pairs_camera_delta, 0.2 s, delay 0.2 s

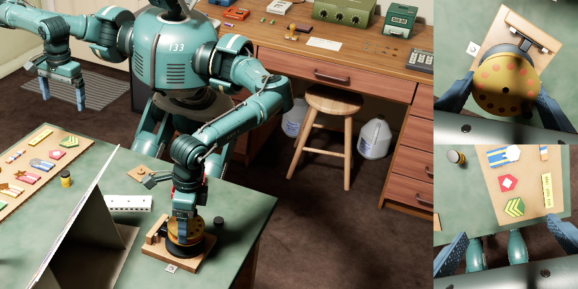R -426 -123 1439, -5 82 57, -90 -28 33, 110. L -71 187 1201, -6 82 57, 13 -56 82, 81. Base. Camera 1707, 5 -82 -57

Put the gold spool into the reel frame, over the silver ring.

L: position x=-1 y=+9 z=+6 grip=-10 | base forward=+0 left=+0 turn_left=+0.0
